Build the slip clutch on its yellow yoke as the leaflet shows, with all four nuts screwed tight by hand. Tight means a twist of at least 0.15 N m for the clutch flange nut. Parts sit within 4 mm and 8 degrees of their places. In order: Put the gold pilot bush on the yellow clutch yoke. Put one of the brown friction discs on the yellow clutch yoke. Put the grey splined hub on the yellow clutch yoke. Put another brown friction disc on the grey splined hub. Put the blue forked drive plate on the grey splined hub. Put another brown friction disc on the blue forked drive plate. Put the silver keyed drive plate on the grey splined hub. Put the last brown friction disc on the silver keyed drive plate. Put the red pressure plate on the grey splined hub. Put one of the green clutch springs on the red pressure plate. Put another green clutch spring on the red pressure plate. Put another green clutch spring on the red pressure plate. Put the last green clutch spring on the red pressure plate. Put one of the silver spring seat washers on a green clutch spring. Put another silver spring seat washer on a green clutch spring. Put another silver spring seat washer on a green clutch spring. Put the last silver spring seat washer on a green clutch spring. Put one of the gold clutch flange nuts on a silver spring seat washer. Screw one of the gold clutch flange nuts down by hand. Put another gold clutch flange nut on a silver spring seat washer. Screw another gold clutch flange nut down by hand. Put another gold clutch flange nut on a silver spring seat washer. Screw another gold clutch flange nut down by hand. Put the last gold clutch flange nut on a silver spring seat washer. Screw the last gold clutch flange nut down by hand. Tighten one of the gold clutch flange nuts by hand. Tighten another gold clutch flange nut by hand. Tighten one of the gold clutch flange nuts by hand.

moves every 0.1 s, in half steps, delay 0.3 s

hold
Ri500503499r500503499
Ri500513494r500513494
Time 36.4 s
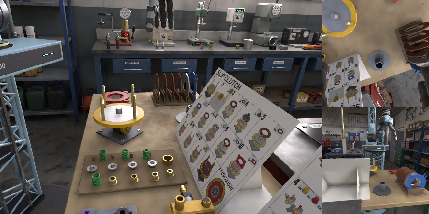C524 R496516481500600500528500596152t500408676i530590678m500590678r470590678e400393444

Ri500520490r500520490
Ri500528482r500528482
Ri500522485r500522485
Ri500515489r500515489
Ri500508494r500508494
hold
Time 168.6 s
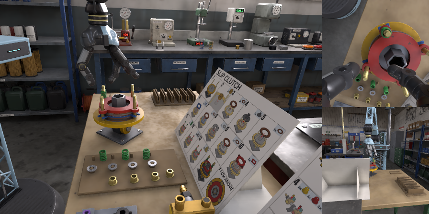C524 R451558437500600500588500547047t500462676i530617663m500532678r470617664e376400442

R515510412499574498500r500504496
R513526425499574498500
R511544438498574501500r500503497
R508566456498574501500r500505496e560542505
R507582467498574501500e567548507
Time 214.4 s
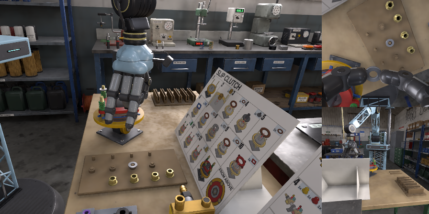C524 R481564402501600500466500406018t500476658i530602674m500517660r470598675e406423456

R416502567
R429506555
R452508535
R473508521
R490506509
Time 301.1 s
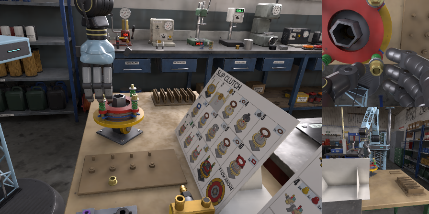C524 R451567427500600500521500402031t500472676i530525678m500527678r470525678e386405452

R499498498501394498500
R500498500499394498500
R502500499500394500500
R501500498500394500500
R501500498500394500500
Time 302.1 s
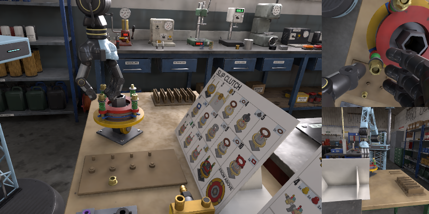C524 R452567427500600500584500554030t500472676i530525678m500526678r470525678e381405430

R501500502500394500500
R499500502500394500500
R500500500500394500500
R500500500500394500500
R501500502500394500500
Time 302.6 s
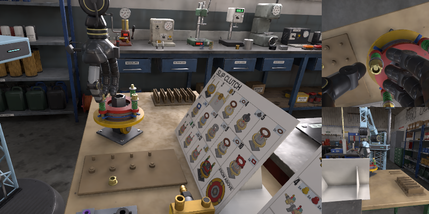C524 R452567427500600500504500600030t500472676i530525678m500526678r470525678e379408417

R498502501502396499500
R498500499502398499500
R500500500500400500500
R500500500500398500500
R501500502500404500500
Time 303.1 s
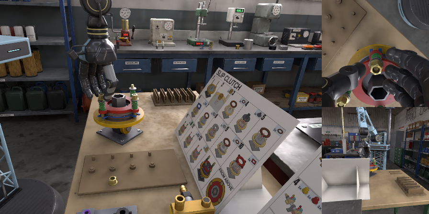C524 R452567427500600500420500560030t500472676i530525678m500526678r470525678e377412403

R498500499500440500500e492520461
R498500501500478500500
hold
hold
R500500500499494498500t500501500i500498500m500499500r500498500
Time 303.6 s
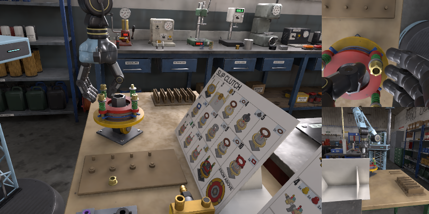C524 R452567427500600500401500484030t500472676i530525678m500526678r470525678e375419391

R502500499499488498500t500505500i500494500m500495500r500494500
R502500501500498500500t500508500i500491500m500492500r500491500
R502500501500516500500t500510500i500495500m500489500r500495500
R502500499500550500500t500505500i500494500m500495500r500494500
R502500499502582499500t500505500i500496500m500501500r500496500
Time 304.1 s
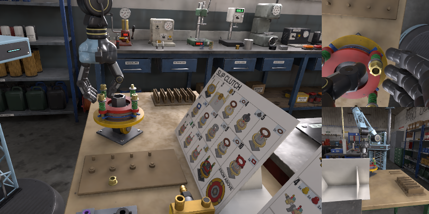C524 R452567427501600500402500478028t500473676i530524678m500525678r470523678e375419390

R504500499502598499500t500504498i500497499m500495498r500497499
R503500497500602500500t500511495i500495497m500490496r500495497
R499500498500602500500t500516493i500492496m500485495r500493496
R499500498500604500500t500513494i500494497
R499498498500606500500t500514494i500495499m500484495r500495499
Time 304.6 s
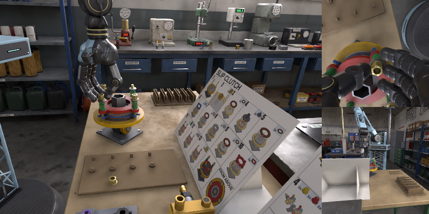C524 R452567427501600501404500528017t500482676i530515678m500522679r470515678e376415397

R498498501500606500500
R498498501500606500500
R498498501501606502500t500513495
R498498501501606502500t500511496
R499500502500606500500t500510496i500501500m500485495r500501500
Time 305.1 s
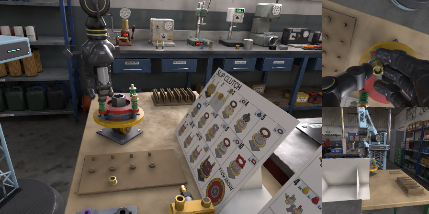C524 R452567426501600500467500594014t500484674i530508675m500522679r470508675e378410411

R499500502498606501500r500501501
R499500502498606501500t500509497i500502501m500486496r500502501
R499500502500606500500
R499500502500606500500t500508497m500487496
R501500502501606502500m500488496
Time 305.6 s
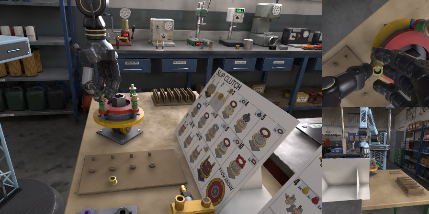C524 R451567426500600500558499581014t500484675i530508675m500521679r470507675e380406423

R501500504501606502500t500507497i500502500r500502500
R501500502500606500500m500489496
R499502502500606500500
R499502504500606500500t500508497m500489496
R501502504499606502500t500510496i500499500m500488496r500499500
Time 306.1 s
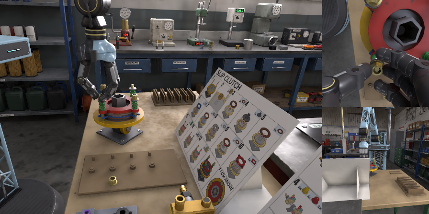C524 R451567427500600501600500499014t500483675i530509676m500521679r470509676e382405435

R501500504499606502500m500487496
R501502504500606500500t500511496i500498500r500498500
R501502502500606500500t500510496
R502502501501606502500m500486495
R502502501501606502500t500508497m500487496
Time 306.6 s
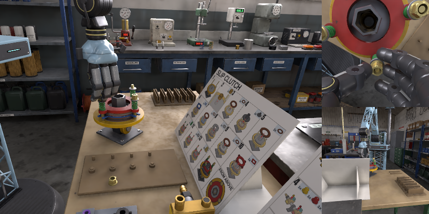C524 R451567427500600500556500417014t500483675i530510676m500521679r470510676e385405447

R502502501500606500500i500501500m500488496r500501500
R501502502500606500500t500507497
R502502501501606502500t500506498m500487496
R502502499501606502500
R500502500499606502500t500507498
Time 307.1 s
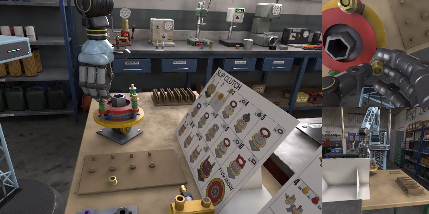C524 R452567428501600500464501407014t500484675i530509676m500521679r470509676e387407459

R500502500499604502500
R501502502500572500500
R501502502500530500500
Rt500506498m500489497r500501501
Ri500501501
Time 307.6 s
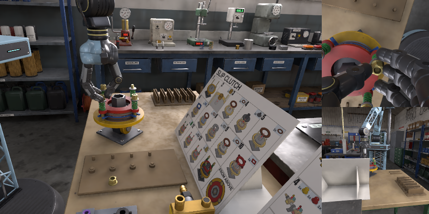C524 R452567427500600500403500475014t500483675i530510676m500521679r470510676e391411472

R499502502t500505498m500490497
R499502502500494500500t500502499m500496499
R499502502500486500500t500499500i500499499m500500499r500499499
R496502501500482500500i500500499m500501500r500500499
R496502501500478500500t500499500i500501499r500501499
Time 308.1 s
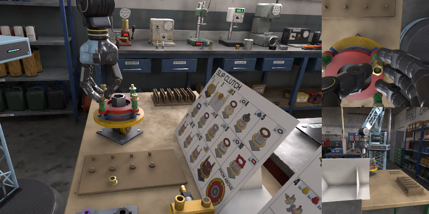C524 R453567427500600500401500489014t500483676i530510676m500521679r470511677e391411474

R496500499500452500500t500499500i500502500m500501500r500502500
R496500499502418499500t500498500i500503500m500502500r500503500
R497500497502398499500t500494500i500508501m500505500r500508501
R497500497499394498500t500490499i500512501m500506499r500512501
R499498498499392498500t500490499i500511502m500503499r500511502
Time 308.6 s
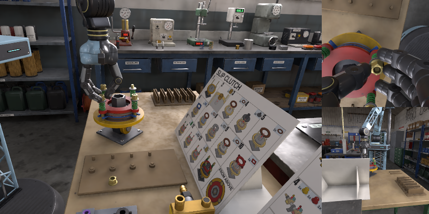C524 R452567428500600500405500468018t500481676i530511676m500523679r470511676e390410471

R498498501500392500500t500494500m500500499
R499498498500394500500t500499500i500504501r500504501
R499498498502394499500m500498500
R499498498502394499500
R499500498500394500500
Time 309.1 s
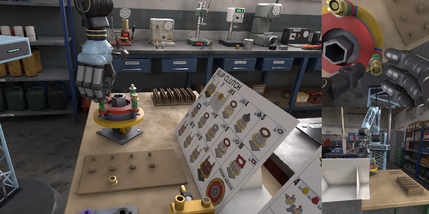C524 R451567427500600500471500404033t500471675i530523677m500527678r470523677e387407459

R501500498500394500500
R499500498500394500500
R501498498502394499500
R501500498502394499500
R502500499502394499500
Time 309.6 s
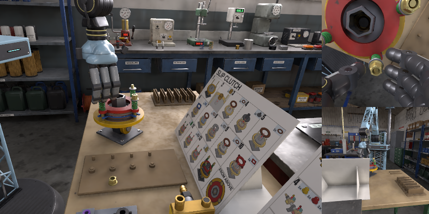C524 R451567427500600500562500421030t500472675i530525678m500526678r470525678e385405447

R500500500500394500500
R502498499499394498500
R500500500499396498500
R499500498500396500500
R500500500500394500500
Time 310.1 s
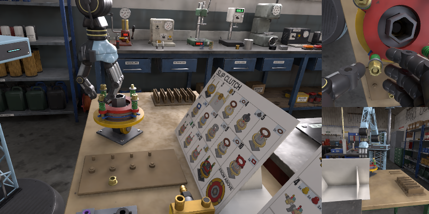C524 R452567427500600500600500506030t500472675i530525678m500526678r470525678e383405435

R502500499500394500500
R500500500500394500500
R502500499500394500500
R501500502500394500500
R501500502500394500500
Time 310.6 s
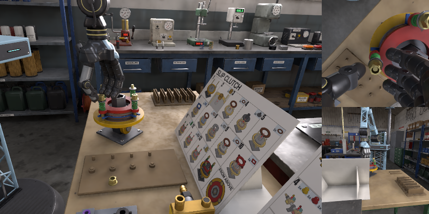C524 R452567427501600500552500585030t500472675i530525678m500526678r470525678e381406424

R500500500500394500500
R500500500500394500500
R498500501500394500500
R500500500500396500500e490526440
R500500500500398500500
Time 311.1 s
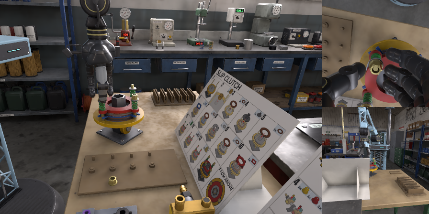C524 R452567427501600500460500592030t500472675i530525678m500525678r470525678e378410411

R500500500500400500500
R498500501500398500500
R498500501500416500500
R500500500500456500500
R500500500500488500500
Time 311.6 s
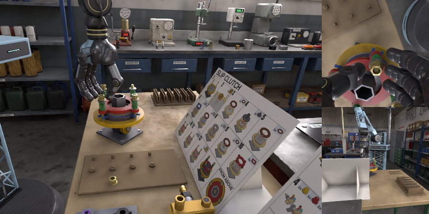C524 R452567427500600500402500522030t500472675i530525678m500526678r470525678e376416396

hold
hold
R500500500500490500500t500502500i500498500m500496499r500497500
R500500500500482500500t500506500i500494500m500493499r500494500
R500500500500492500500t500509500i500491500m500490499r500491500
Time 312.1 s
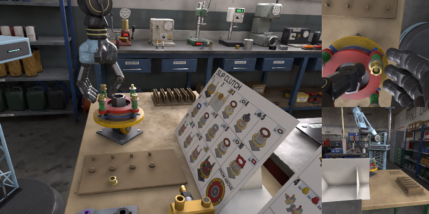C524 R452567427500600500401500483030t500472675i530525678m500525678r470525678e375419391

R502500499500512500500t500510500i500494500m500496500r500496500
R502500501500548500500t500504500i500496500m500501500r500495500
R502500501500582500500t500504500i500496500m500502500r500496500
R502502499500600500500t500503498i500498499m500495498r500497499
R501500498500604500500t500511495i500494498m500489497r500495498
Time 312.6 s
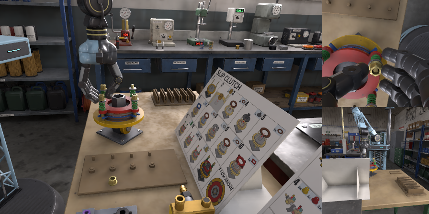C524 R452567427500600500402500480017t500479676i530518678m500519678r470518678e375419390

R499500496500604500500t500518491i500492496m500484495r500492496
R499500496500604500500t500518492i500492497m500484495
R498500499500606500500m500483495r500494498
R498498499500606500500
R498498501500606500500m500482494
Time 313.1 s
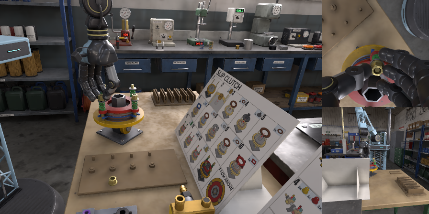C524 R452568427500600500420500560015t500483674i530512676m500522678r470512676e377413403

R496500501500606500500t500515494i500499500
R496500501501606502500t500514495
R497500503499606502500
R499500502498608501500t500513495i500500501r500501501
R499500502498608501500t500512496i500501501m500482495
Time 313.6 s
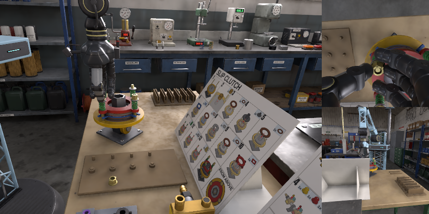C524 R452568426500600501503499600014t500485674i530507674m500522679r470506674e379408415

R499500502500606500500t500511496m500483495
R499502502500606500500t500510496i500502501m500484495r500502501
R499502502500606500500t500509497m500487496
R499502502499606502500t500507497i500503501m500488496r500503501
R499502502499606502500t500506498
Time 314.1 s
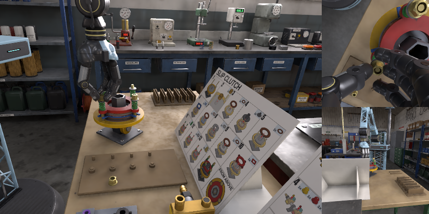C524 R451568426500600501584499554014t500484675i530507675m500521679r470507675e381406428

R501502502501608502500t500505498i500502501m500489497r500502501
R501502502500608500500m500487496
R501502502498606501500
R499502504499606502500t500507498m500487496
R499502504501606502500
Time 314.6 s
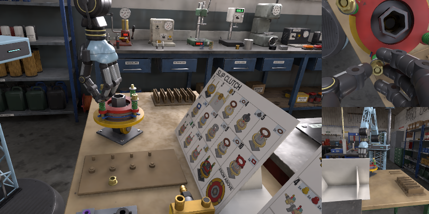C524 R451567427500600501592500462015t500483675i530510676m500522679r470510676e383405440

R501502502500606500500
R501504502498606501500
R501504502499608502500t500506498m500488496
R501504502501608502500m500489497
R501504502501606502500t500505498
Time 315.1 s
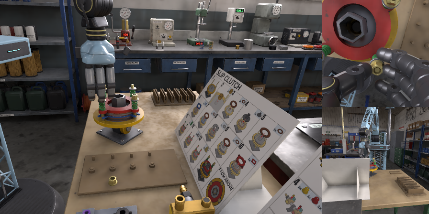C524 R451567427500600501521501402015t500483676i530510677m500521679r470510676e386406452

R501502502498606501500i500501500
R500504500499606502500m500489496
R500504500501606502500m500488496
R502504499501604502500
R500502500498572501500
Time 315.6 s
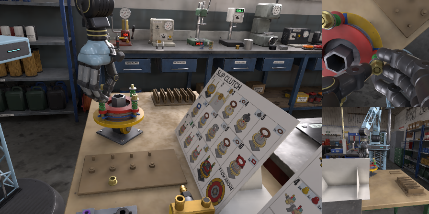C524 R452567427500600500432500427015t500483676i530510677m500521679r470510676e389408464

R501502502498530501500t500507497i500499500m500488496
hold
hold
R498502501500492500500t500506498m500489497
R498500501500490500500t500502499m500496499
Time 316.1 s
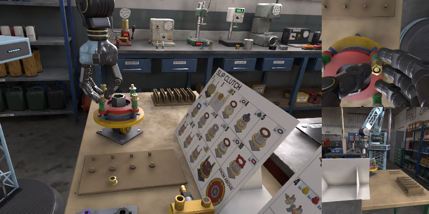C524 R452568427500600500401500490014t500482676i530511677m500520679r470510676e391412474

R500500500500496500500t500499500i500501500m500501500
R500500500500506500500r500501500
R500500500500502500500t500499500i500502500m500501500r500502500
R498496501500492500500t500499500i500502500m500501500
R500486500500490500500t500498500i500503500m500502500r500503500
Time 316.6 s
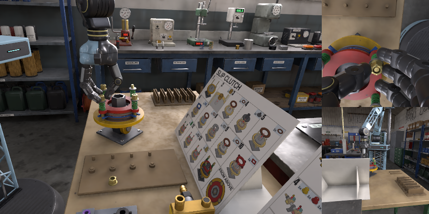C524 R452568427500600500401500486016t500482676i530510677m500521679r470510676e391411474

R499474498500490500500t500493500i500508501m500505500r500508501
R504462486502478499500t500490500i500513501m500507499r500513501
R508458470502460499500t500488500i500515501m500509499r500515501
R515468452500436500500t500488500i500515501m500510499r500515501
R518484442500418500500t500488500i500514501m500511500r500514501
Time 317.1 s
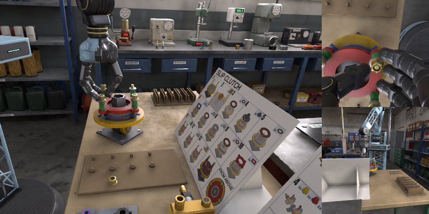C524 R452565427500600500402500482021t500479676i530514677m500524679r470514677e389410474

R521498437500410500500t500488500i500513500m500511500r500513500
R520504434499410498500t500492500m500507500r500509500
R518508436501410498500m500503500
R518518442501410498500
R517528445500410500500m500499500
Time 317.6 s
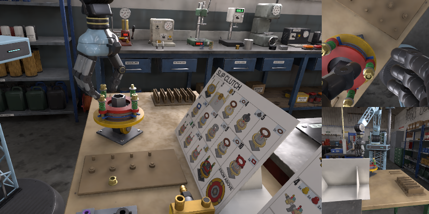C524 R456559416500600500428500430052t500462676i530535678m500538678r470535678e388407461

R517536447499410498500
R515540447501408498500
R515544445501408498500
R515546447499408498500
R516546449499408498500
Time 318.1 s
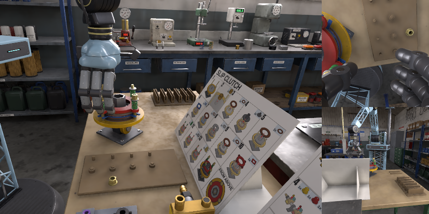C524 R461564400500600500502500400059t500458676i530540678m500541678r470540678e393411443

R515546447499406498500
R517546445501404498500
R517550445501402498500
R517552445499400498500
R514554450499412498500
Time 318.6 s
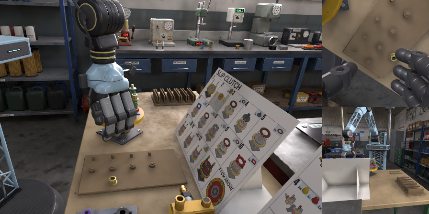C524 R465576387500600500576500435059t500458676i530540678m500540678r470540678e397420423

R511558461499432498500
R507554475499456498500
R503542491499480498500
R501524498500494500500
R499510502
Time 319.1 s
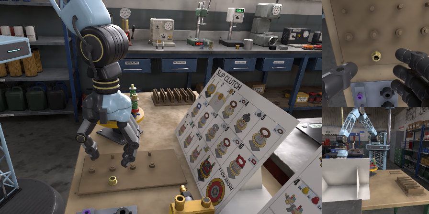C524 R468590374500600500600500510059t500458676i530540678m500540678r470540678e400432402

hold
hold
R500500500
R500504500t500504500i500497500m500496500r500497500
R500512500t500507500i500493500m500493500r500493500
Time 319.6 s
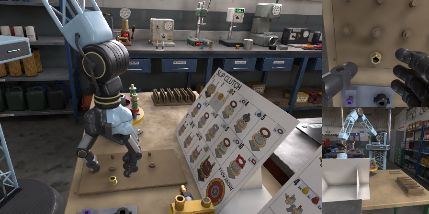C524 R469596372500600500598500520059t500458676i530540678m500540678r470540678e402437399

R501522502499502498500t500510500i500490500m500490500r500490500
R501532502t500512500i500488500m500489500r500488500
R501538502t500512500i500488500m500488500r500488500
R500538500t500512500i500488500m500488500r500488500
R502530499t500512500i500488500m500488500r500488500
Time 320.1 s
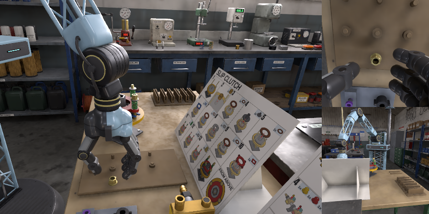C524 R469599372500600500598500519048t500463676i530535678m500535678r470535678e403438399

R502518499t500502500i500499500m500499500r500499500
R500510500t500507498i500497499m500496499r500497499
Rt500514495i500494498m500492498r500493498
Rt500521491i500488496m500487496r500488496
R500502500t500520492m500487496
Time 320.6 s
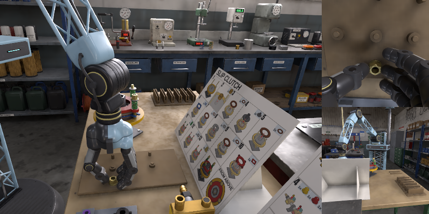C524 R469607373500600500598500519017t500478676i530519678m500519678r470519678e406444398

Ri500493498m500485495r500493498
R500496500t500515494i500496499m500482494
R500486500
R499464504500498500500t500512495m500479493
R500440508500492500500t500510496i500500501m500480493
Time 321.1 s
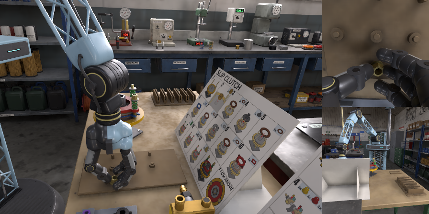C524 R469607373501600500598499519012t500486674i530509674m500522679r470509674e406444398

R501420523500476500500t500509497i500501501m500481494
R503412543500456500500t500508497r500501501
R504408563498438501500t500508497i500501501m500482494
R504408576498424501500t500507498i500502501m500485495r500502501
R504408584501416502500t500506498
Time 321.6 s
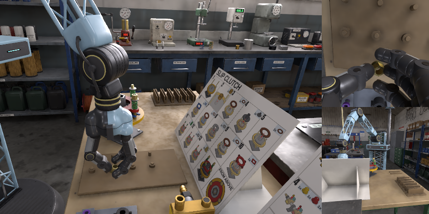C524 R469596375501600500597499526013t500486674i530508675m500523680r470507674e401436400

R504408584501412502500t500505499i500502501m500486496r500502501
R506412588501412502500i500502501r500502501
R505420594501412502500t500504499m500487496r500502501
R507438600501412502500t500504498i500502501m500488496
R508458608501412502500t500504498m500489496r500502500
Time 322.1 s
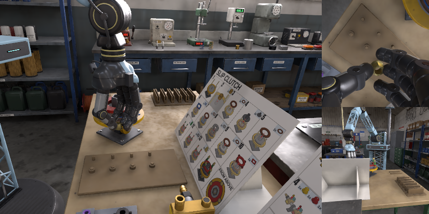C524 R470572394501600499559500581013t500485675i530509676m500522680r470509676e389420406

R508476617501414502500t500503499i500502501r500502501
R508486623500414500500
R508490625502414499500i500501500m500489496
R509492627502414501500t500505498
R509496619501418502500
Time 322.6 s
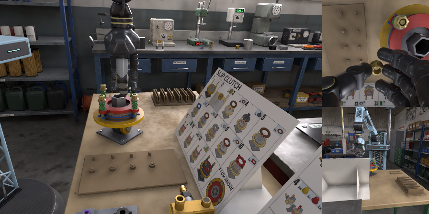C524 R472558421500600499484501599014t500483676i530512677m500520679r470511676e384414411

R507500607500428500500
R505504580500444500500e526520503
R502506549502466499500
R503508522502484499500
R500502508t500506498
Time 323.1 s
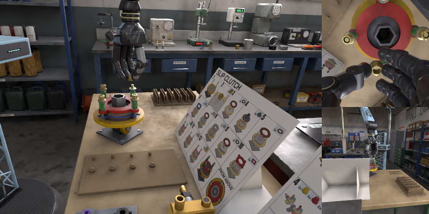C524 R475556452500600499421501562014t500482676i530512677m500520679r470512677e390416415

hold
hold
hold
hold
R500504500
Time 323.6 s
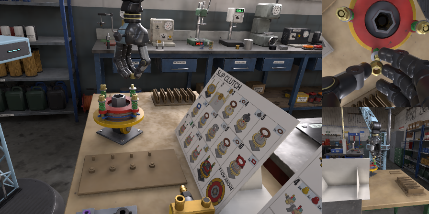C524 R475557459501600500412501548014t500482676i530512677m500520679r470512677e393419415

R498510501
R498518499
R498522499
R498524501
R498524501
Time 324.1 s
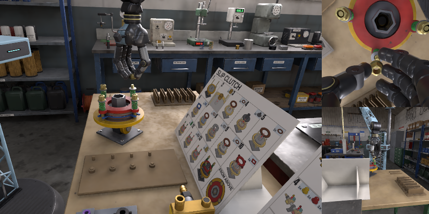C524 R475558459501600500412501548014t500482676i530512677m500520679r470512677e393419415

R500520500
R500518500
R500512500
R500510500
hold
